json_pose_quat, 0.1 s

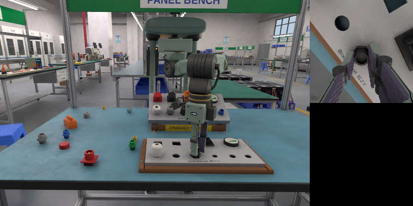R 892 3 53, 0 0 -100, -86 52 0, 22. Base. Camera 1428 -127 336, -97 1 -26, 0 100 1
{"arm": {"position": [0.892, 0.003, 0.053], "rotation": [0.001, 0.491, -0.871, 0.000], "gripper": 0.022}, "base": [0.000, 0.000, 0.000]}

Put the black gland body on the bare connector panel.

{"arm": {"position": [0.892, 0.003, 0.055], "rotation": [0.001, 0.491, -0.871, 0.001], "gripper": 0.001}}
